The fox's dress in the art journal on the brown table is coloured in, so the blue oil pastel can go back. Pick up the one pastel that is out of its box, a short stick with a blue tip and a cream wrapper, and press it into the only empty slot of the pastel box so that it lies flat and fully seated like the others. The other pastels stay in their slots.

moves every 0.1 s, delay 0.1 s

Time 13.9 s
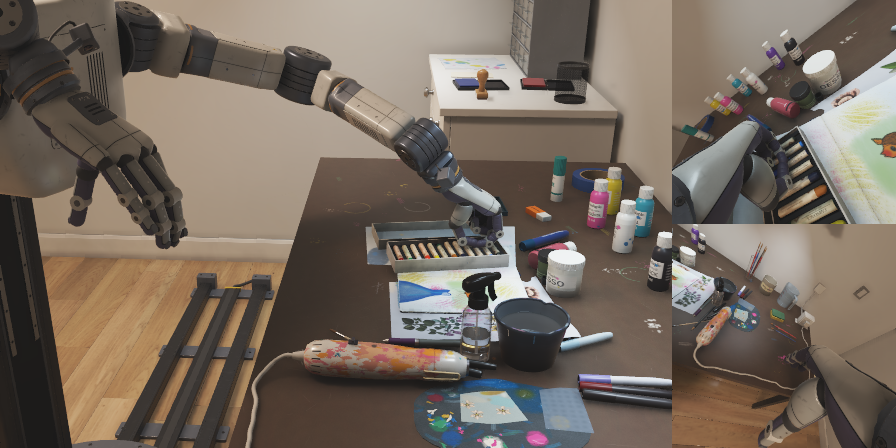C522 R448574435500600500594500467096t515488623i521606624m504606625r487607622l472604602e361561403 L566642569501600500401501489000t517459606i520450607m507456565r490459558l479459553e487575628

L499476500t503492503i500507503m500500501r500500501l501501501
L496467500t500520519i496474520m500501505r500500504l501502503
L491461498t494547516i496448516m500501509r500501504l501502506
L486460498t498550509i496448506r499500507l500501505
L480461497i500470497m500500506e497482513
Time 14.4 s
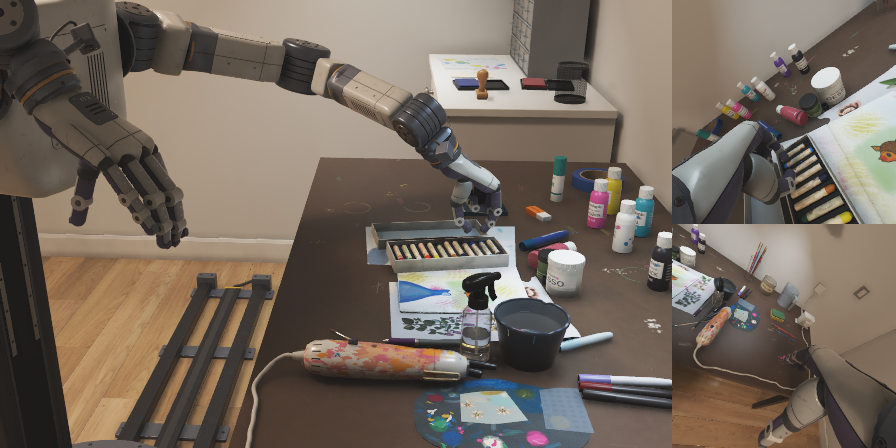C522 R448574435500600500594500467096t515488623i521606624m504606625r487607622l472604602e361561403 L563627569501600500401501489039t514489625i515413627m507457570r491460562l479461556e486569632

L476465497t502514498i501489498l500500502
L479474497r500500501
L486486498l500500501
L493495499
hold
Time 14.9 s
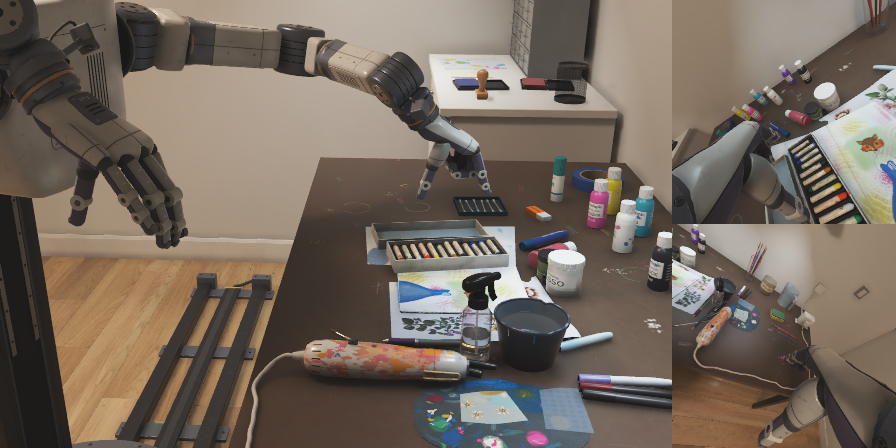C522 R448574435500600500594500467096t515488623i521606624m504606625r487607622l472604602e361561403 L554613568501600500401501489071t515512623i516395624m507457575r490460566l479461559e485564636

hold
hold
hold
hold
hold
